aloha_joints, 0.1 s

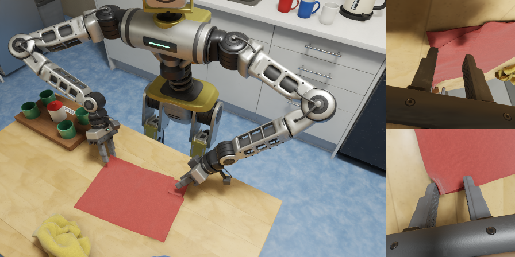R joints 77 51 -120 130 -149 49 9, 333 -121 833, 32 31 -89, 94 0 34, 33. L joints 73 72 -121 123 -119 14 -37, 326 169 835, 27 -61 -74, 94 0 34, 33. Torso joints 447. Base. Camera 833 422 1691, -64 -27 -72, -40 92 1
[1.279, 1.250, -2.106, 2.155, -2.080, 0.250, -0.653, 0.30, 1.347, 0.895, -2.102, 2.269, -2.604, 0.862, 0.152, 0.30, 0.447, 0.000, 0.000, 0.000]

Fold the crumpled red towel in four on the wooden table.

[1.336, 1.306, -2.147, 2.197, -2.003, 0.262, -0.739, 0.30, 1.362, 0.929, -2.089, 2.317, -2.559, 0.887, 0.123, 0.30, 0.448, 0.000, 0.000, 0.000]
